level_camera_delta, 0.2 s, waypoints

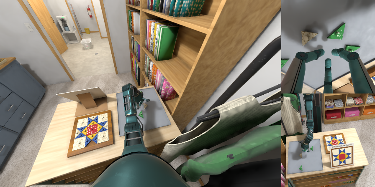R -25 660 489, 0 100 -1, -84 -1 -54, 24, tips 0 -20 153, 17 10 153, -17 10 153. Base. Camera 1571, 0 72 69, 100 0 0

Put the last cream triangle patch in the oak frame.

R544513530501511500499t500500500i500500500m500500500 B500500500
